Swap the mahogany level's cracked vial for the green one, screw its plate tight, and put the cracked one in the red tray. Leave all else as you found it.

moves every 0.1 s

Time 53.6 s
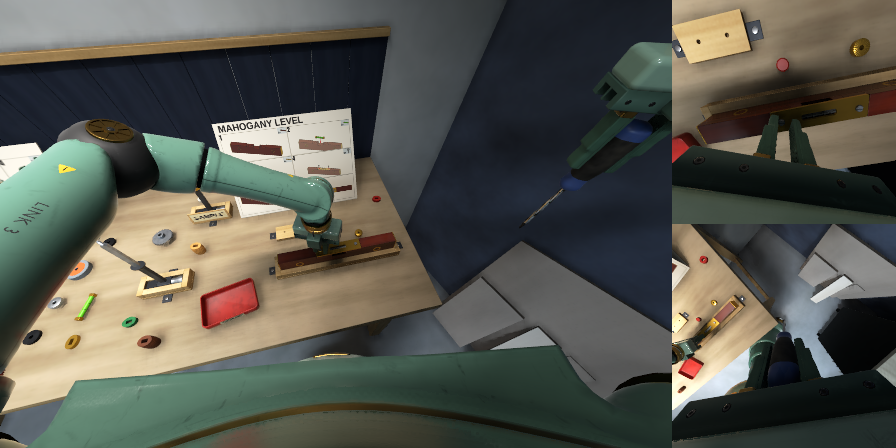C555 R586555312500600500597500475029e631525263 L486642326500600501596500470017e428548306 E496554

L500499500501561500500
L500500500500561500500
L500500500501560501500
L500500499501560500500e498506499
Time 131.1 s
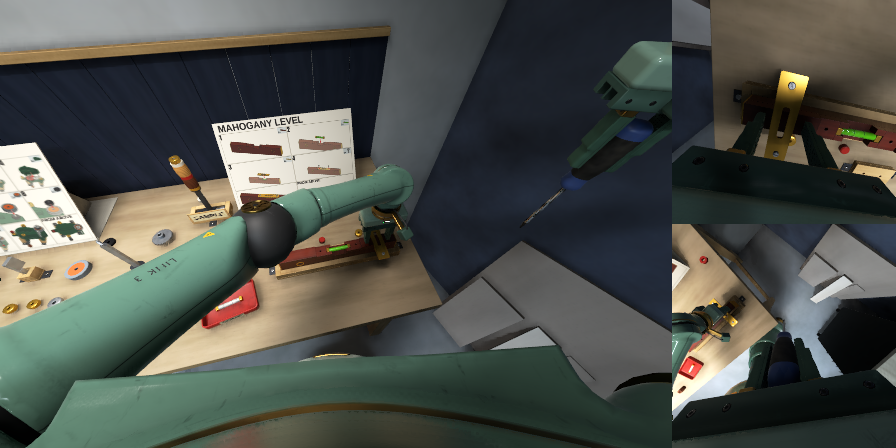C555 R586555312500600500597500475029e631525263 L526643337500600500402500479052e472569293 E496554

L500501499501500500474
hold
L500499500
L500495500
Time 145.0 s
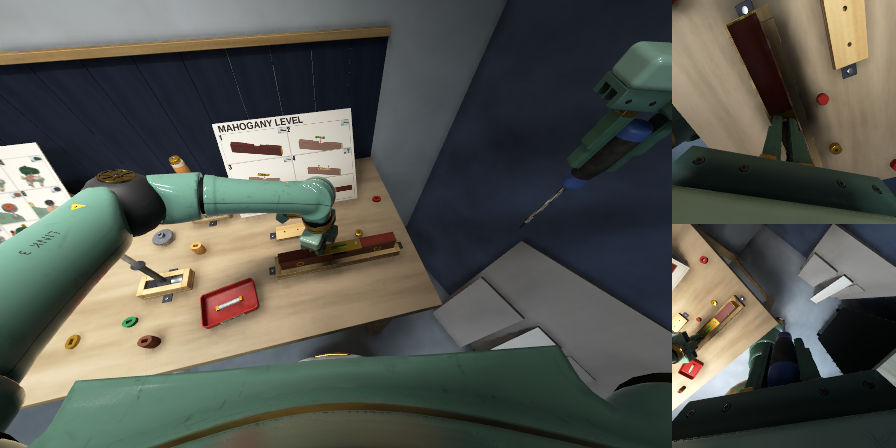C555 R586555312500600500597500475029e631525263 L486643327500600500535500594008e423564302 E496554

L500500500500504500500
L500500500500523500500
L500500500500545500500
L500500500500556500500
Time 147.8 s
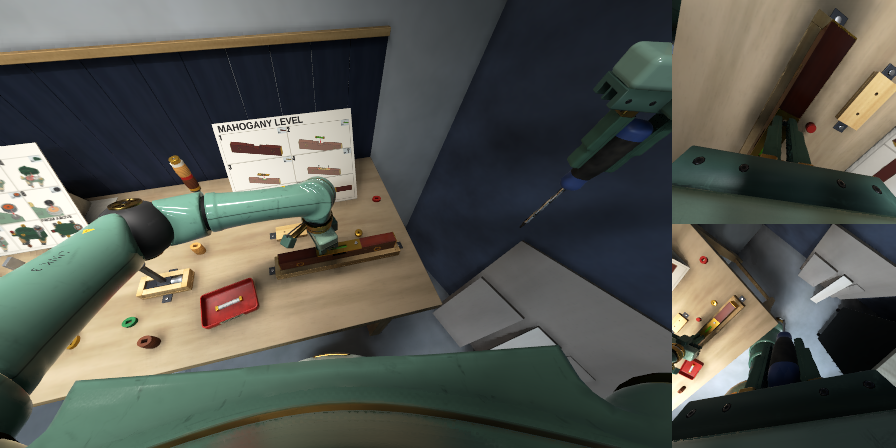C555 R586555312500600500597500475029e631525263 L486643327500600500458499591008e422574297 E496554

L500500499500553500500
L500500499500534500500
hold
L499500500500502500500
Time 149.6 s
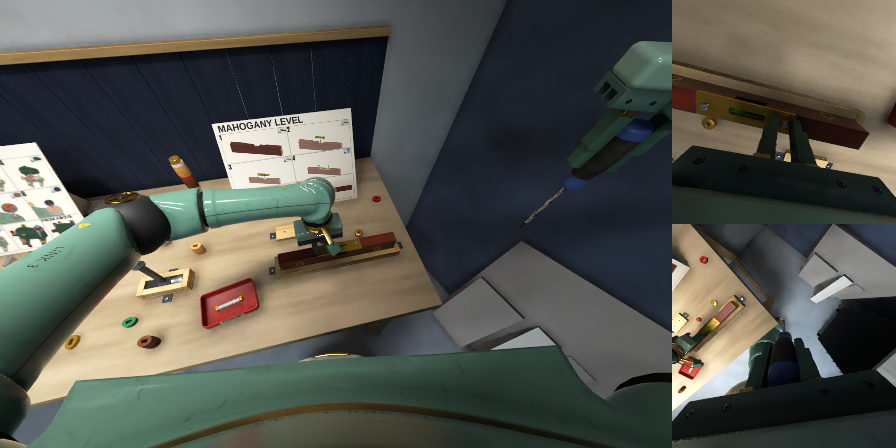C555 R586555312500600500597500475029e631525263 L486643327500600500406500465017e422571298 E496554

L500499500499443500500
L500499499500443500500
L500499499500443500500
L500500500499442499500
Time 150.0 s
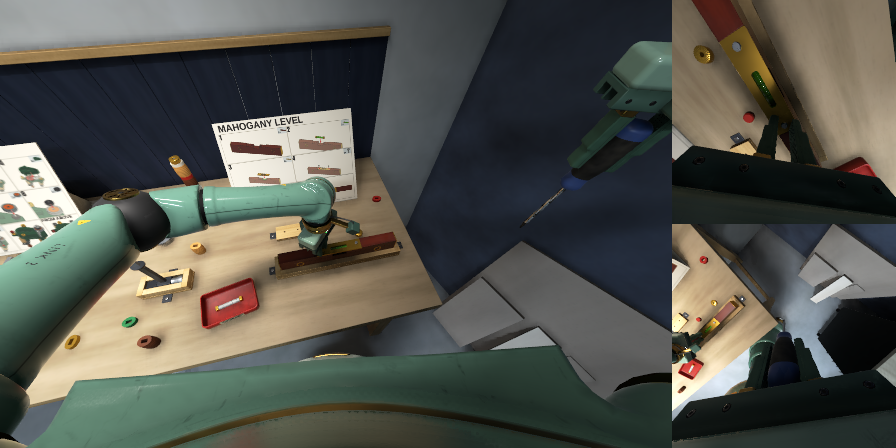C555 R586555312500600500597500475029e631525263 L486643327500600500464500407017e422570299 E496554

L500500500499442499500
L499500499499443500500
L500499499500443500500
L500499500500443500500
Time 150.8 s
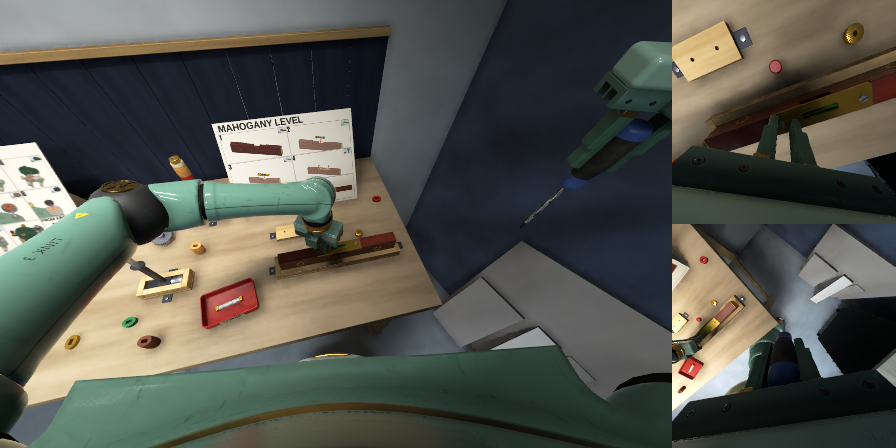C555 R586555312500600500597500475029e631525263 L486643327500600500597500475017e423567300 E496554

L500499499500443499500
L500499499500443499500
L500500500499443499500
L500500500499443500500
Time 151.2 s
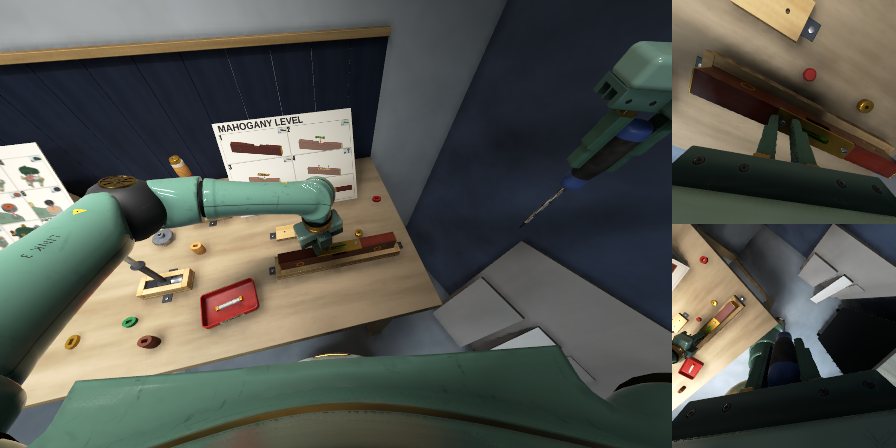C555 R586555312500600500597500475029e631525263 L486643327500600500588500547017e423566301 E496554

L500500499499443500500e502492503
L500499499500447500483
L500499500500466500500
L500499500
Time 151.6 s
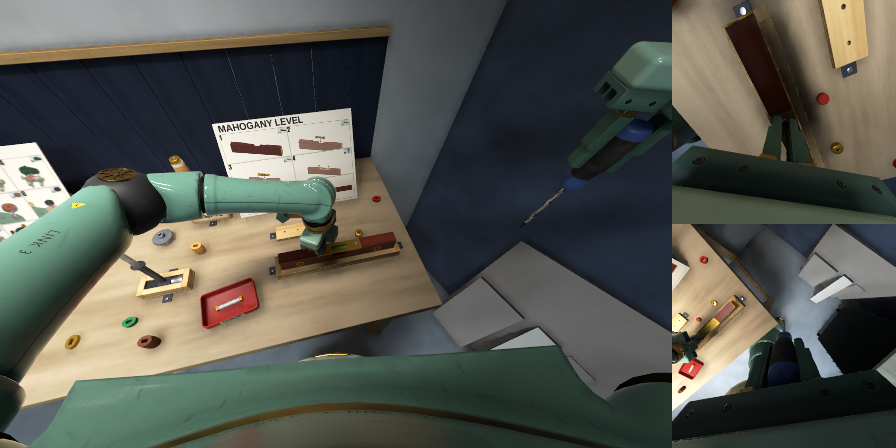C555 R586555312500600500597500475029e631525263 L486643327500600500536500593008e424563302 E496554

L500499500500498500500
L500499500500504500500
L500499500501523500500
L500499500501544500500
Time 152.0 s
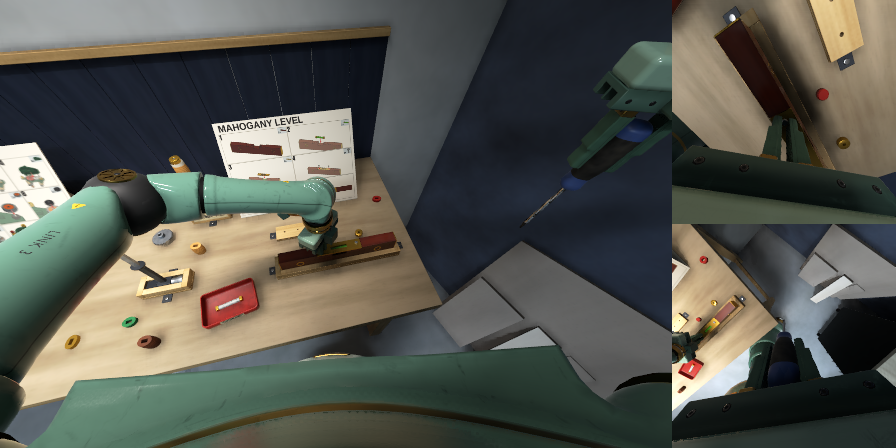C555 R586555312500600500597500475029e631525263 L486643326500600500555500583008e423563302 E496554

L500499500500555500500
L500499501500558500500
L501499501501558500500
L501499501501557500500
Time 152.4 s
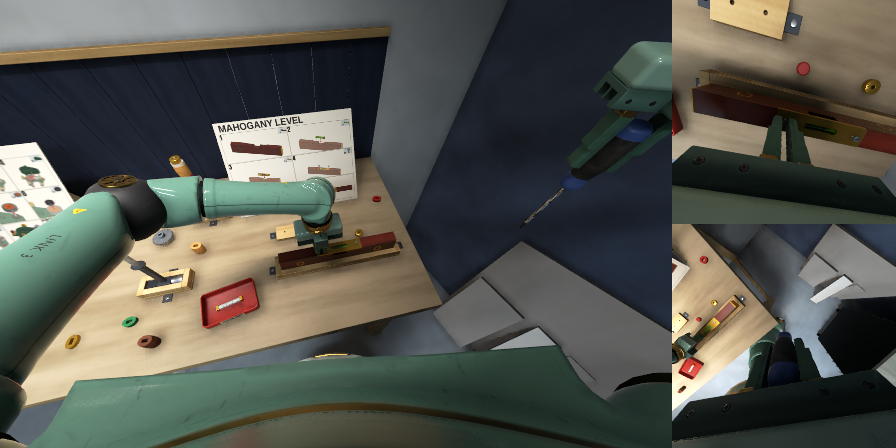C555 R586555312500600500597500475029e631525263 L486643326500600500597500525008e423565301 E496554

L501499501501557500500
L502499501501558500500
L503499501501558500500
L503499501500558499500
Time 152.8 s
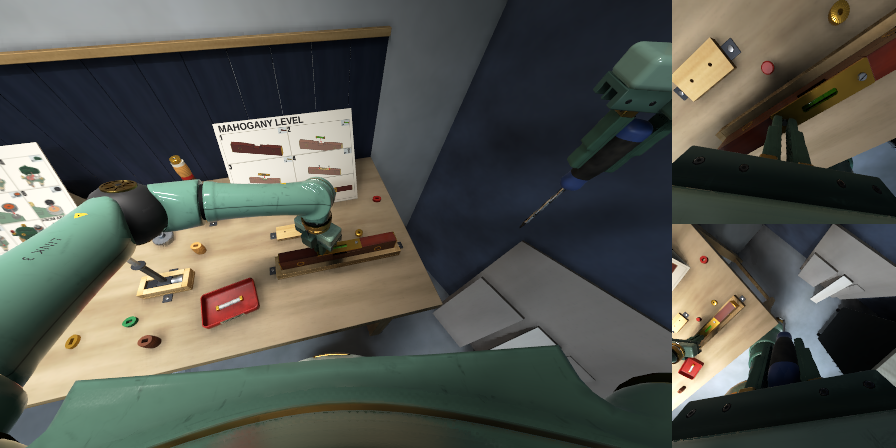C555 R586555312500600500597500475029e631525263 L486643327499600500577501436008e423567300 E496554

L504499501500557499500
L504499500501558499500
L504499500501558499500
L504499499500558499500
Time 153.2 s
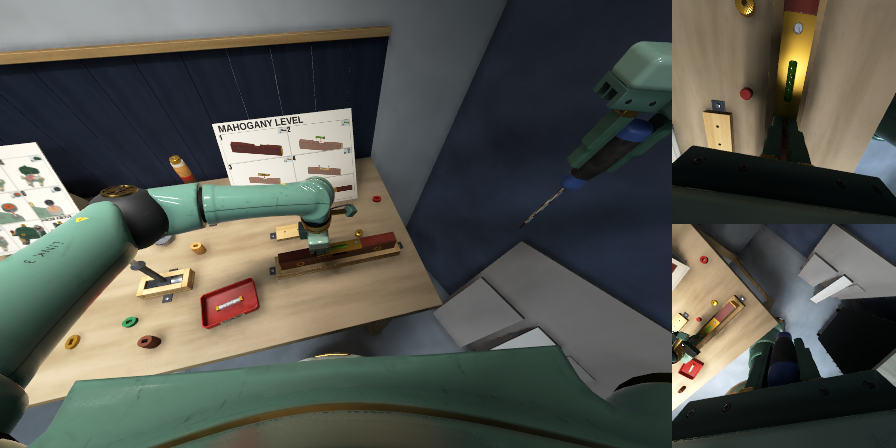C555 R586555312500600500597500475029e631525263 L485643327499600500513500401008e422569299 E496554

L504499499500557499500
L504499499501557499500
L504499499501557499500
L504499499500558499500
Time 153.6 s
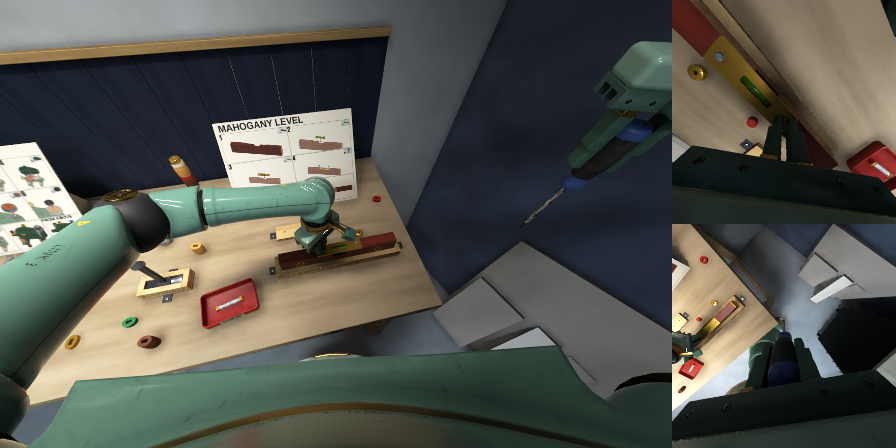C555 R586555312500600500597500475029e631525263 L486643327499600500436500424008e422570299 E496554

L503499499500558499500
L503499498500557499500
L503499498500558500500
L502499498500558500500
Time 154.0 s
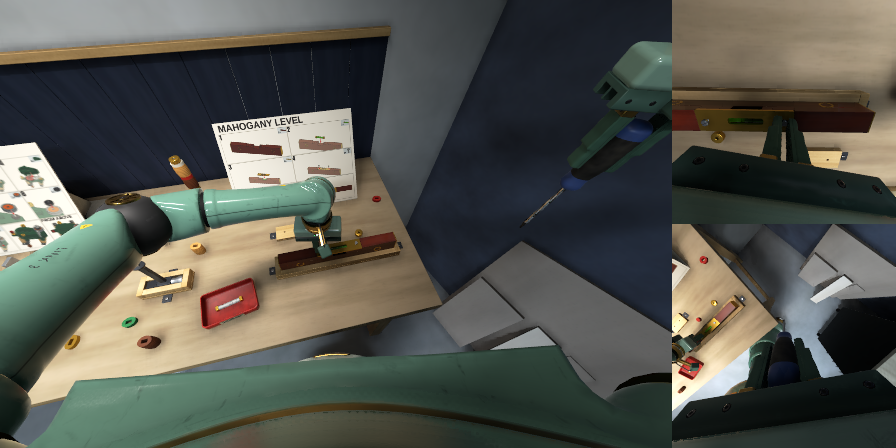C555 R586555312500600500597500475029e631525263 L486643327499600500400499509008e422572298 E496554

L502499498500557499500
L502499499500557499500
L501499499500558499500
L501499499500557500500
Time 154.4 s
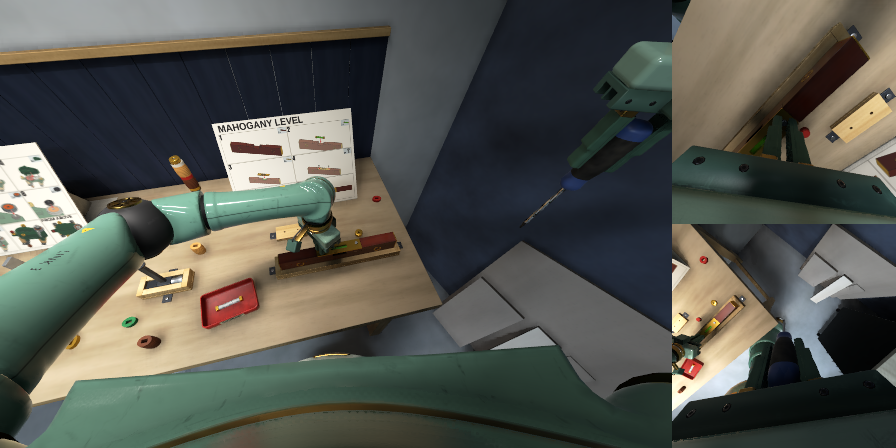C555 R586555312500600500597500475029e631525263 L486643327500600500440500580008e422573297 E496554

L501499499501557500500
L500499499501554500500
L500499499500534500500
L500499500500513500500
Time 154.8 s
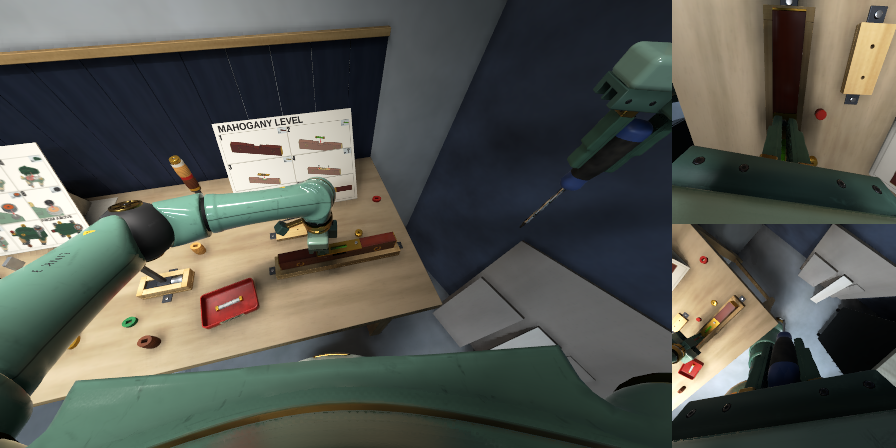C555 R586555312500600500597500475029e631525263 L486643327500600500497500600008e422574297 E496554

hold
hold
L500499500500476500510
L500499500500453500509
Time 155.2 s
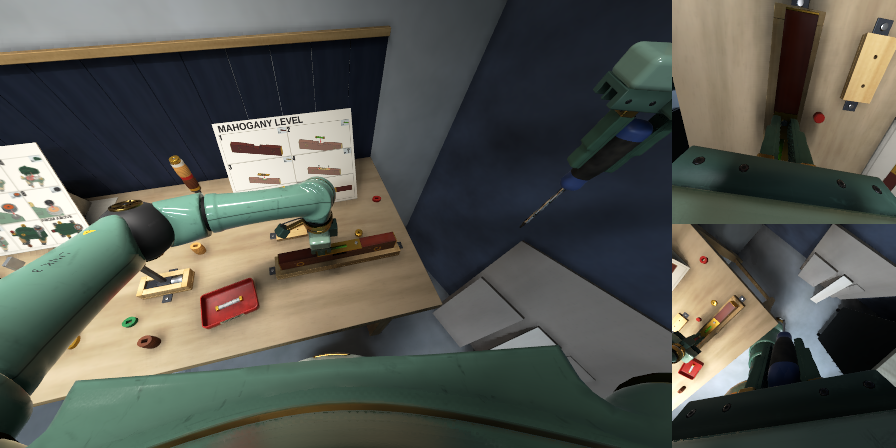C555 R586555312500600500597500475029e631525263 L486643327500600500485500599012e422574297 E496554

L500499499500444499500
L500500499500443499500
L500500499499443500500
L500500500499443500500
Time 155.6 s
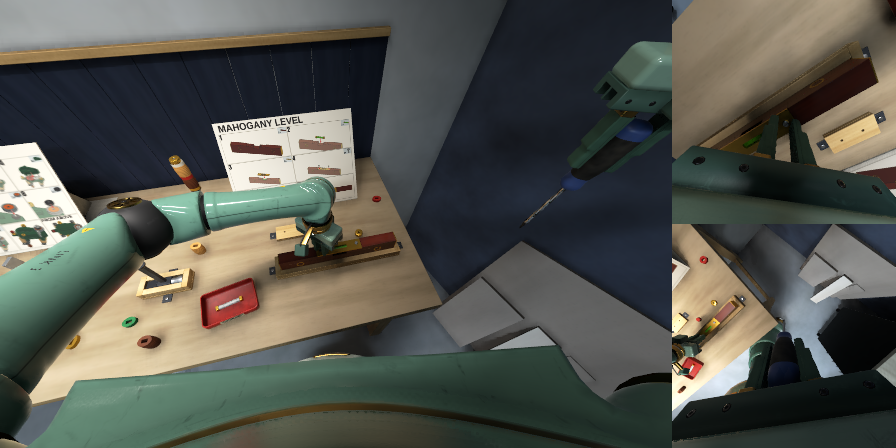C555 R586555312500600500597500475029e631525263 L486643327500600500417500555017e422573297 E496554

L500499500500443500500
L499499500500442500500e499494503
L499499499500442500500
L500500500499442500500
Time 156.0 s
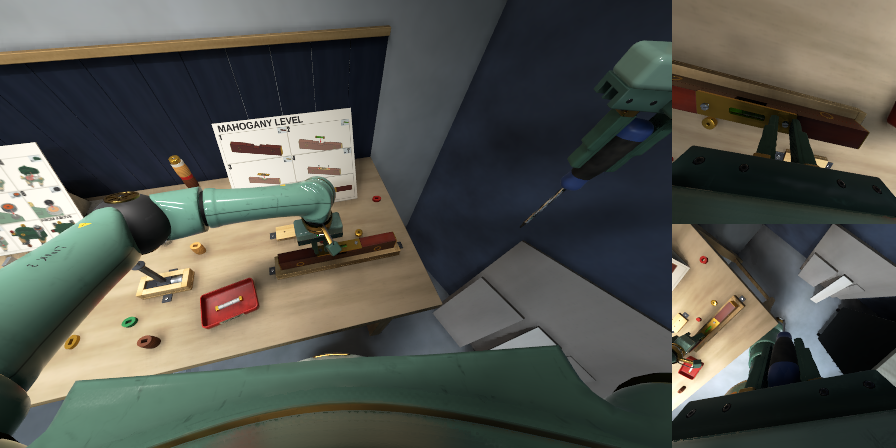C555 R586555312500600500597500475029e631525263 L486643327500600500407500464017e422571298 E496554

L500500499499443500500
L500499499500443500500
L500499500500443499500
L500500500500443499500
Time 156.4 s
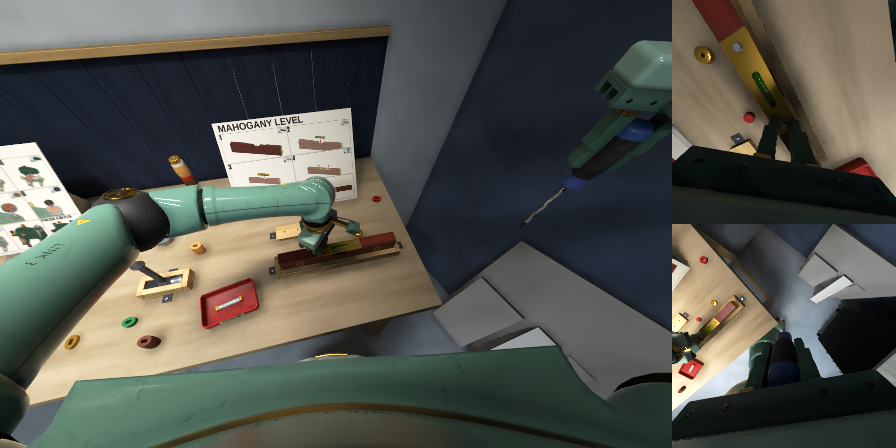C555 R586555312500600500597500475029e631525263 L486643327500600500464501407017e422570299 E496554

L500500499499442500500
L500499499499443500500
L500499500499443500500
L500499500500443500500
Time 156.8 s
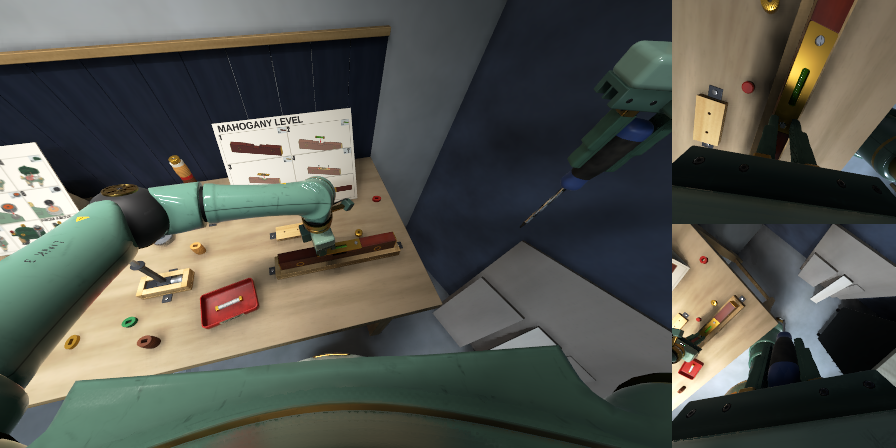C555 R586555312500600500597500475029e631525263 L486643327500600500536500407017e422569300 E496554

L500500500500443500500
L500500499500443499500
L500499499499443499500
L500499500499443500500
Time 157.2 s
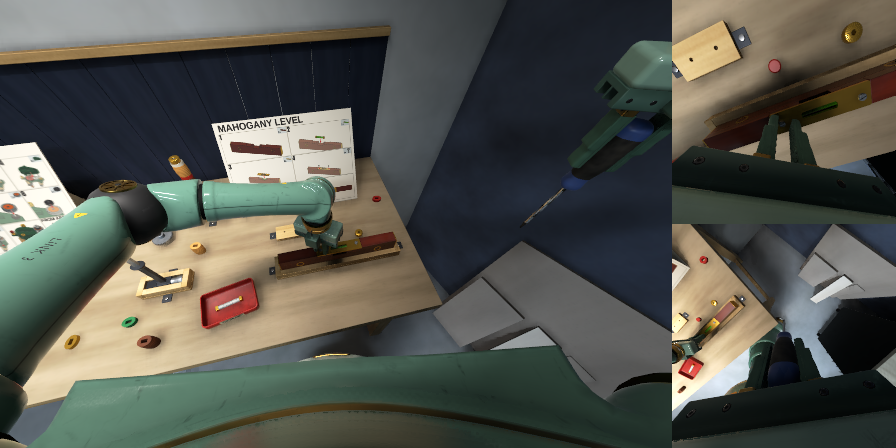C555 R586555312500600500597500475029e631525263 L486643327500600500593500464017e422567300 E496554

L500500500499442500500
L500500499500443500500
L499499499500443500500
L500499499500443499500
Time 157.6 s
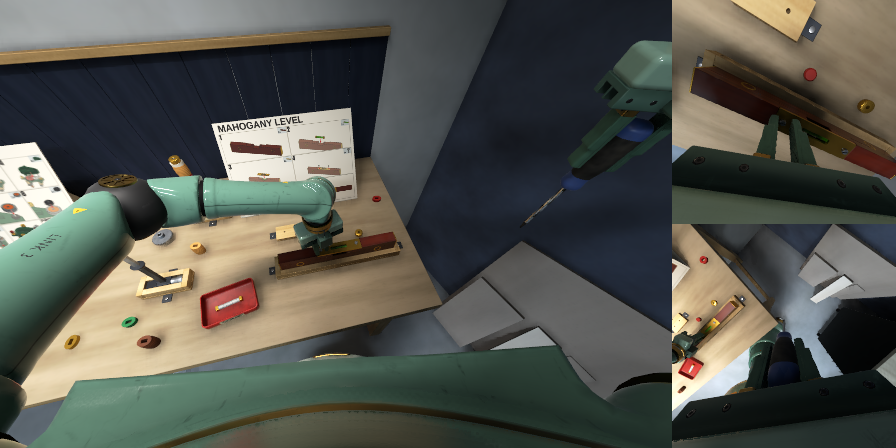C555 R586555312500600500597500475029e631525263 L486643326500600500583500555017e423565301 E496554

L500499500500443499500
L500499500500446500483
L500499500500466500500
hold
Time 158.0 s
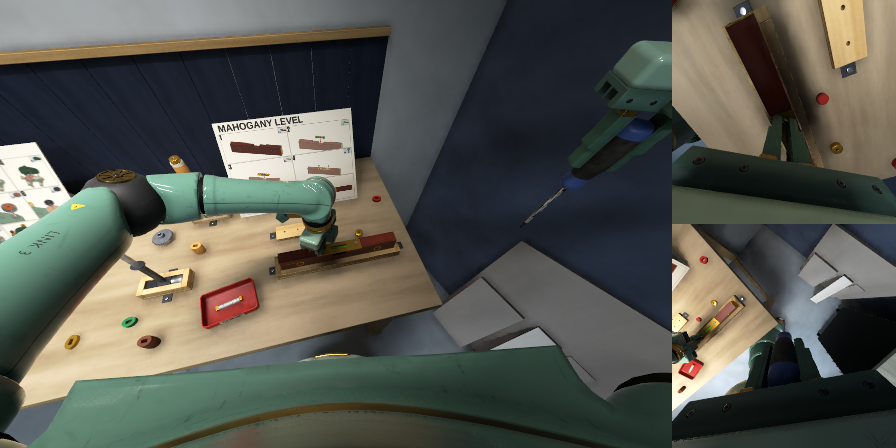C555 R586555312500600500597500475029e631525263 L486643327500600500537500593008e423564302 E496554

hold
L500500500500504500500
L500500500500523500500
L500500500500545500500
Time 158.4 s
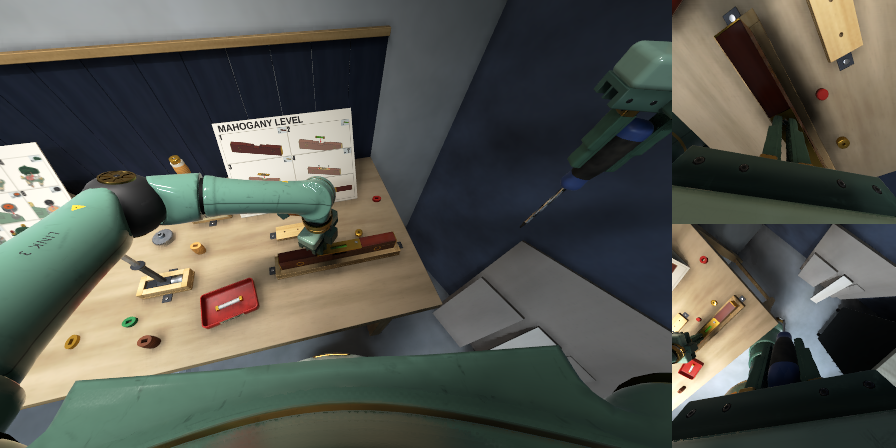C555 R586555312500600500597500475029e631525263 L486643327500600500555500583008e423564302 E496554

L500500500500555500500
L500500500500558500500
L501500501501558500500
L501500501501558500500
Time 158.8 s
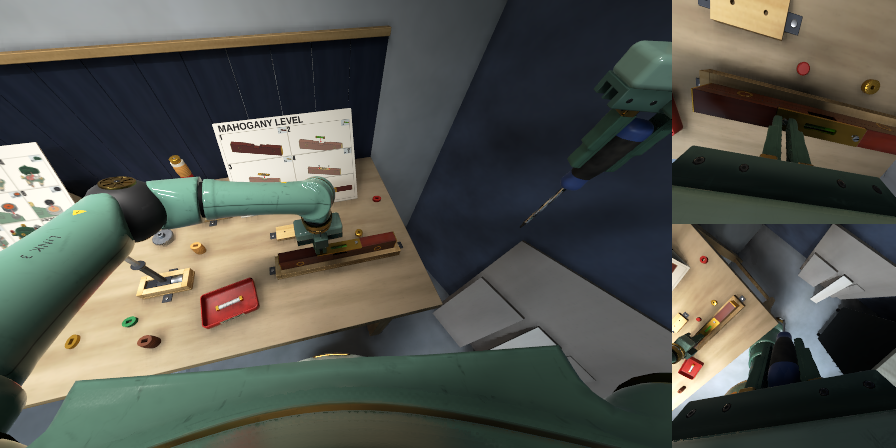C555 R586555312500600500597500475029e631525263 L486643326500600500599500515008e423566301 E496554

L501500501501558500500
L502500501501558500500
L502500501501558500500
L503500501500558499500
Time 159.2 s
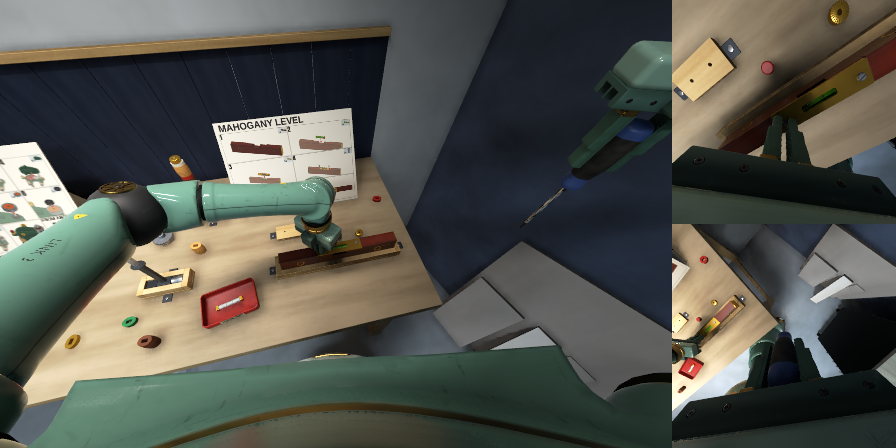C555 R586555312500600500597500475029e631525263 L486643326499600500576500436008e422568300 E496554

L504500501500557499500
L504500500501557499500
L504500500501559499500
L504500500501558499500
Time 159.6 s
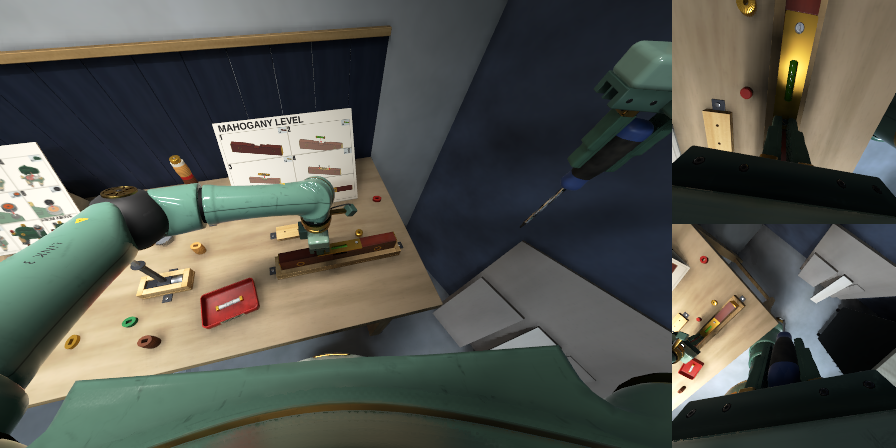C555 R586555312500600500597500475029e631525263 L485643327499600500503500400008e422569299 E496554

L505500499500558499500
L505500499500558499500
L504500498500558499500
L504500498500558499500
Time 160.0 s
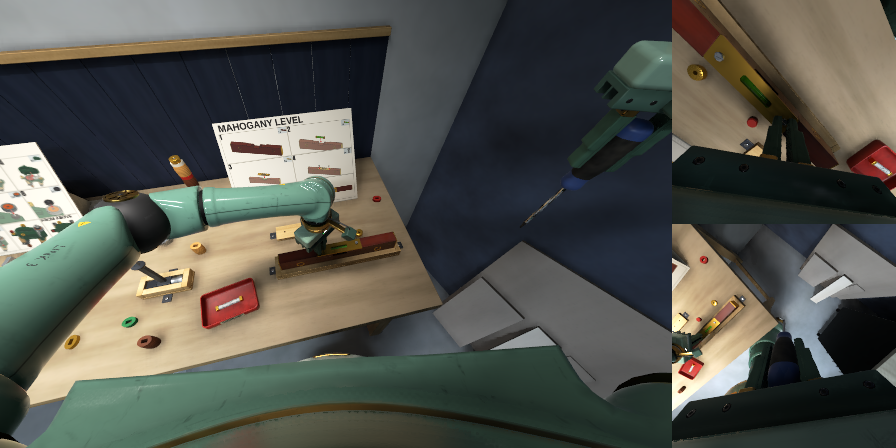C555 R586555312500600500597500475029e631525263 L486643327499600500435499424008e422571299 E496554

L504500498500558499500
L504500498500558499500
L503500498500558499500
L503500498500558499500
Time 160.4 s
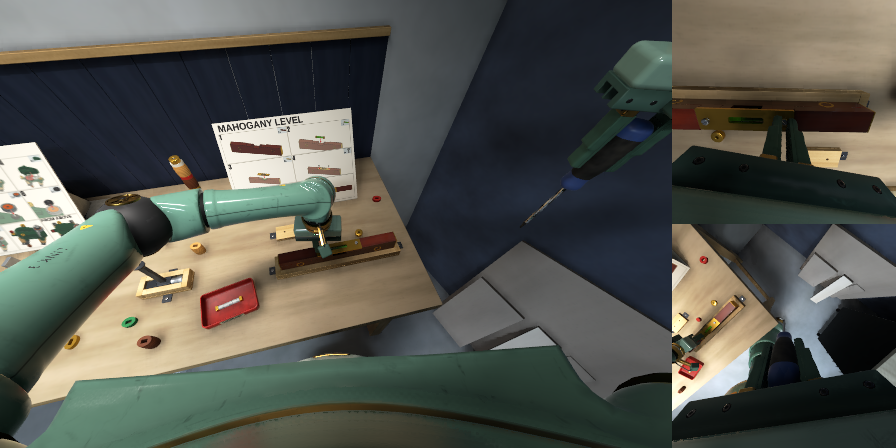C555 R586555312500600500597500475029e631525263 L486643327499600500400499497008e422572298 E496554

L502500498500558499500
L502500498500558500500
L501500498500558500500
L501500498500558500500
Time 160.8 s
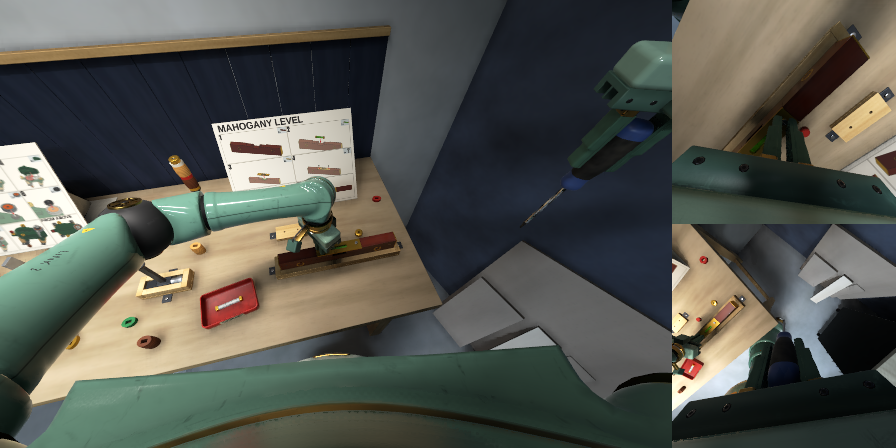C555 R586555312500600500597500475029e631525263 L486643327500600500440499580008e422573297 E496554

L500500499500557500500
L500500499500554500500
L500500499500534500500
hold
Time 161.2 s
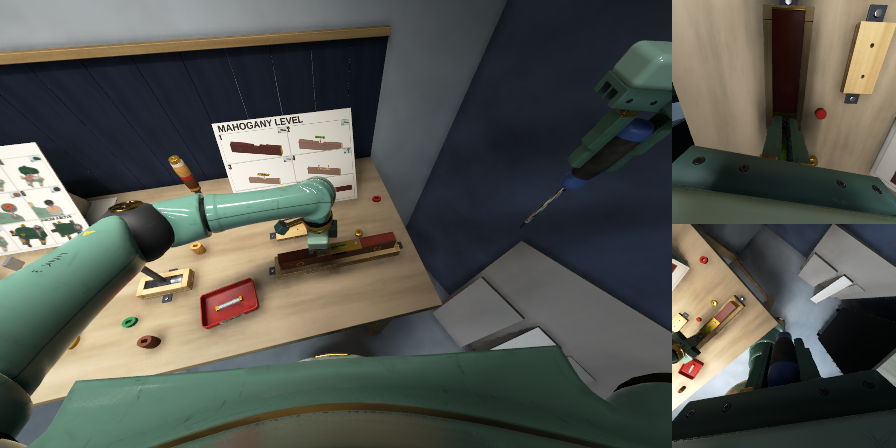C555 R586555312500600500597500475029e631525263 L486643327500600500498500600008e422574297 E496554

hold
L500500500500500500500
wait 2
L499500500500475500510
L499500500500450500509e499495502
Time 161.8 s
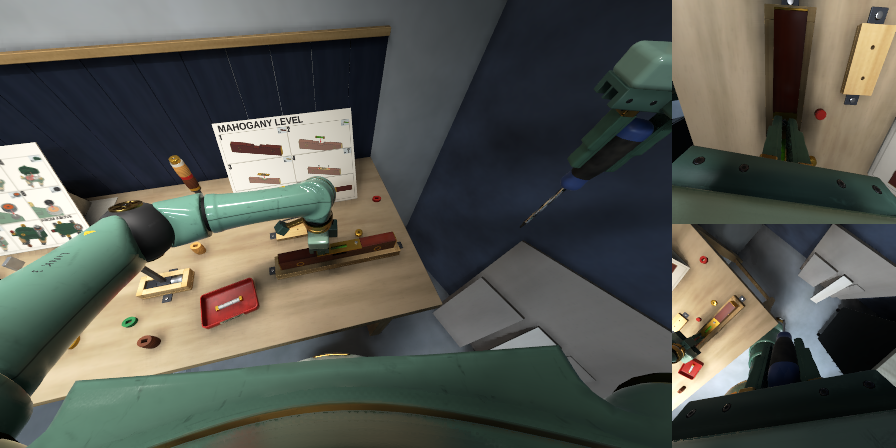C555 R586555312500600500597500475029e631525263 L486643327500600500485500599008e422574297 E496554

L500500499500440500500
L500499499500440499500
L500499499500440499500
L499499500499444500483
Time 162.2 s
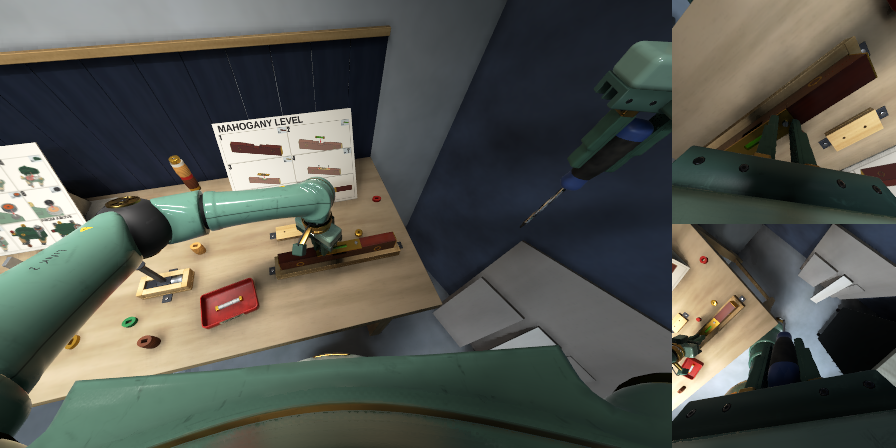C555 R586555312500600500597500475029e631525263 L486643327500600500414500551017e422573298 E496554

L500499500499464500500
hold
L501499499500498500500
L501499499500504500500
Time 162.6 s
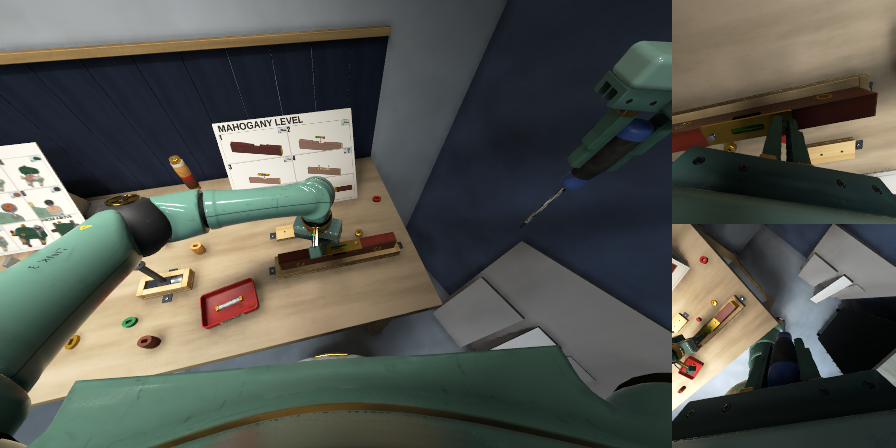C555 R586555312500600500597500475029e631525263 L486643327500600500402500521008e422572298 E496554

L501499499500524500500
L501499499500546500500
L501499499501557500500
L501500499501559499500
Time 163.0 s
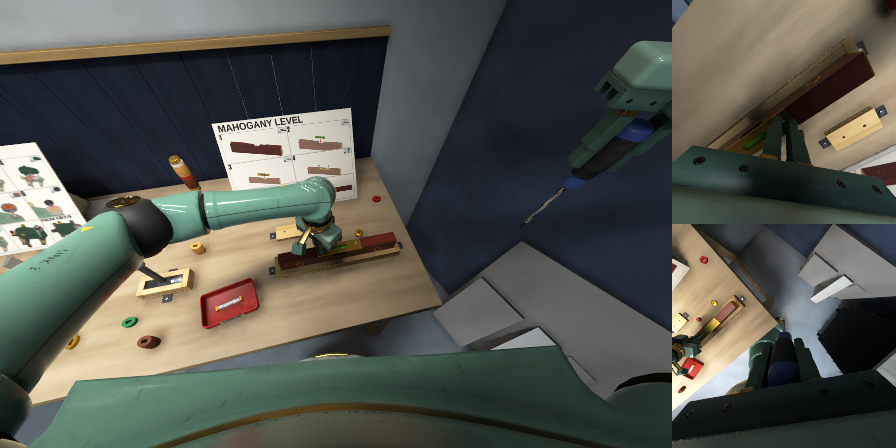C555 R586555312500600500597500475029e631525263 L486643327499600500428499569008e422573297 E496554

L501500500500558499500
L501500500500555500500
L501499500500535500500
L501499500500513500500
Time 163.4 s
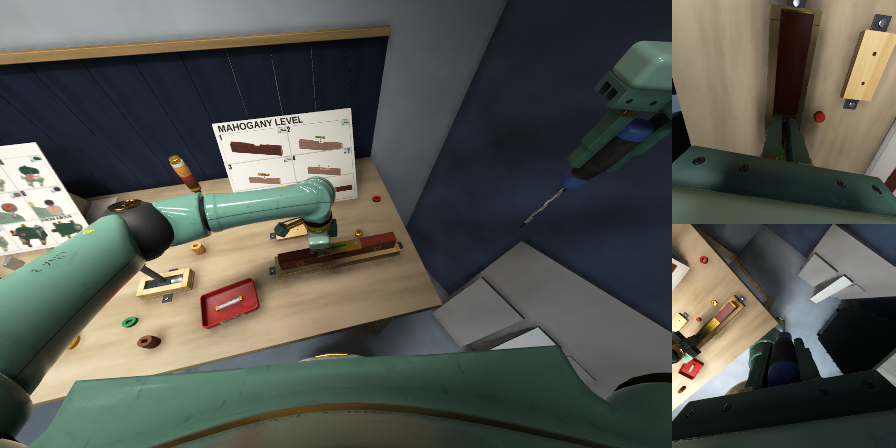C555 R586555312500600500597500475029e631525263 L486643327500600500492500600008e422574297 E496554

hold
hold
L501499500501499500510
L501499500501499500509
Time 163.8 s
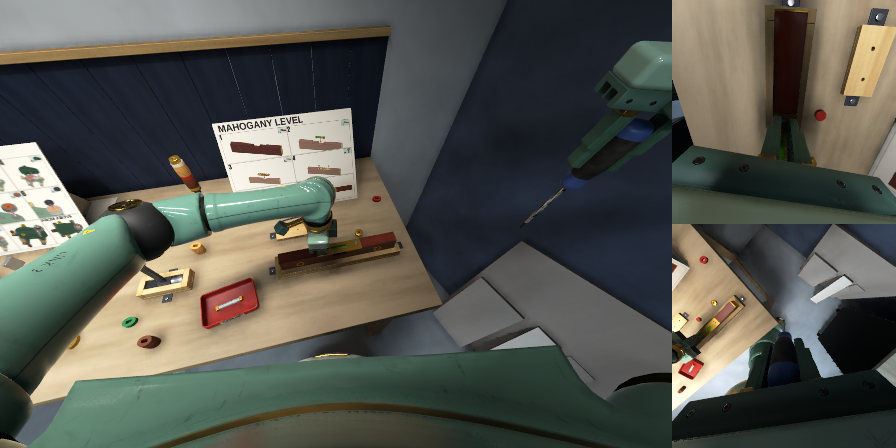C555 R586555312500600500597500475029e631525263 L486643327500600500494500600018e422574297 E496554

hold
hold
L499500499500496499503
L499498499500476499500
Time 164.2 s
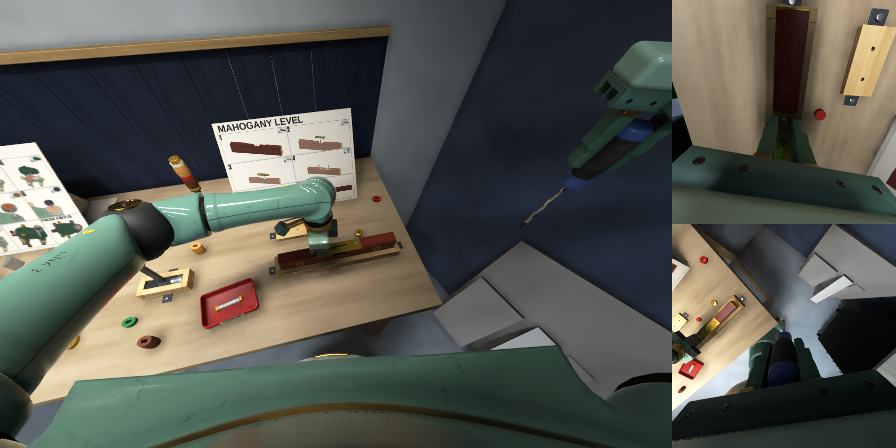C555 R586555312500600500597500475029e631525263 L486643327500600500491500600018e422574297 E496554

L500495500499454500500
L500493500499443500500
L501492500500441500500
L504494500500441500500
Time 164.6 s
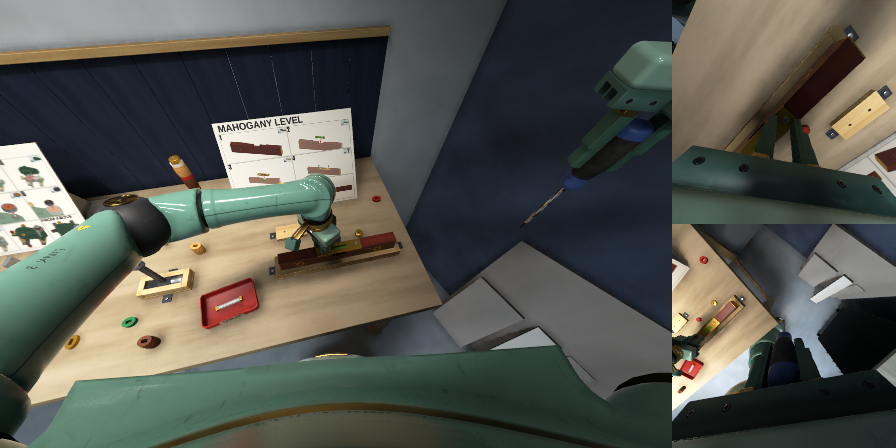C555 R586555312500600500597500475029e631525263 L486640327500600500425500567020e422572298 E496554

L508496501499441500500
L512499502499441500500
L514499503500441500500
L515499503500441500500
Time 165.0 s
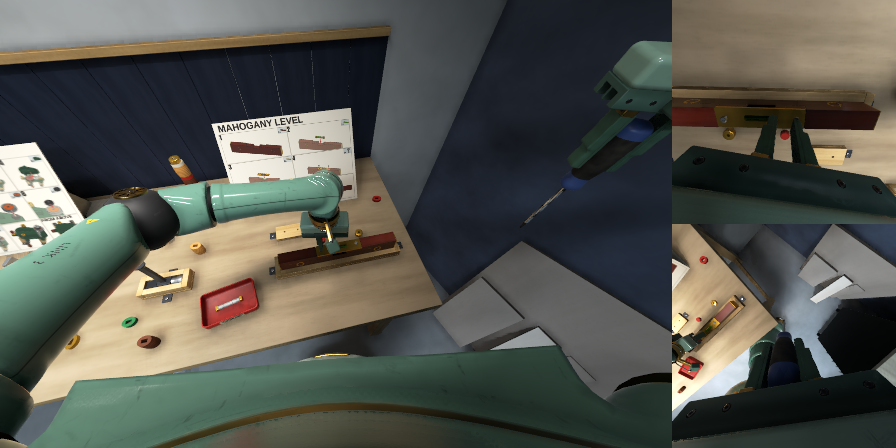C555 R586555312500600500597500475029e631525263 L490640328500600500400500497020e426570300 E496554

L515499503500441500500
L516500502500441499500
L516500503500441499500e516493504
L516499503500440500500
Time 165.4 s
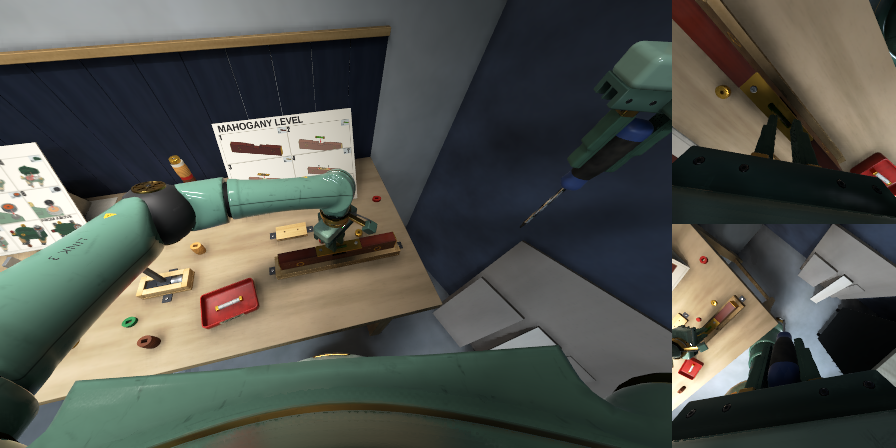C555 R586555312500600500597500475029e631525263 L498640329500600500446500416020e433568301 E496554

L516499503499441500500
L515499503499441500500
L514499503500441500500
L514499502500441500500
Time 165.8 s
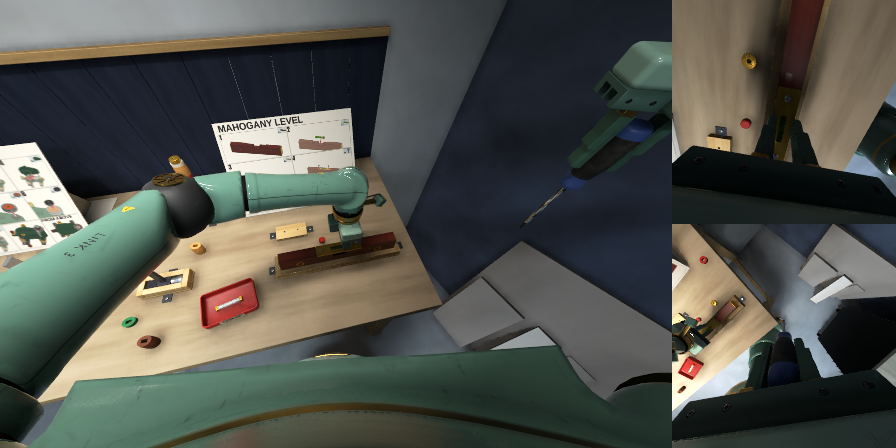C555 R586555312500600500597500475029e631525263 L504640331500600500530500405020e441565302 E496554

L513499502500441499500
L511500502500441499500
L509500502500441500500
L508499501500441500500
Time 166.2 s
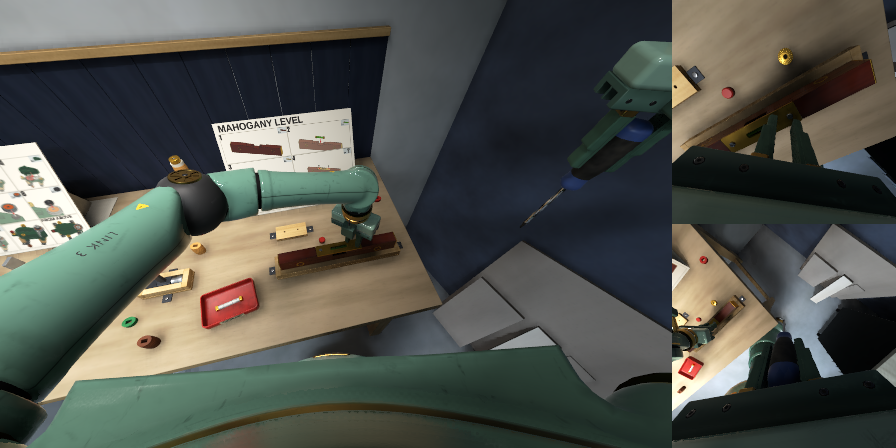C555 R586555312500600500597500475029e631525263 L509640332500600500592500461020e447564302 E496554

L507499501500441500500e509491501
L505501501500441499500e508492501
L503502500500441499500e506494501
L502503500499441499500
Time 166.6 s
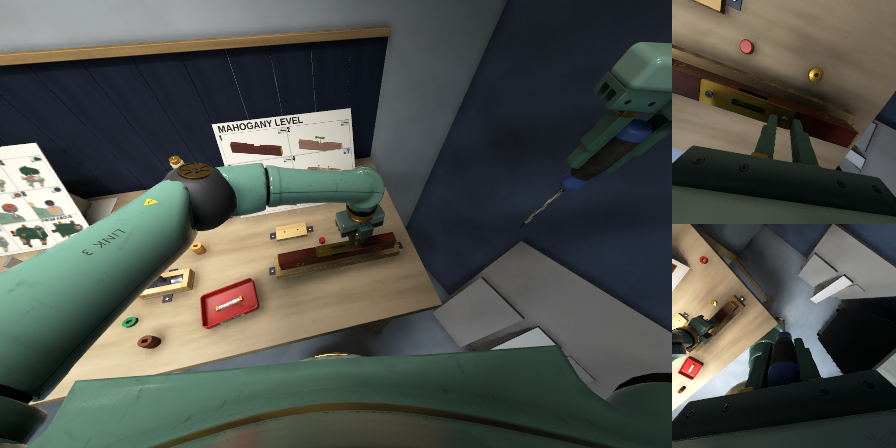C555 R586555312500600500597500475029e631525263 L511640333500600500594500535020e450561303 E496554

L501503499499443499500
L500503500500448500500
L500503500500457500500
L499503499500475500500
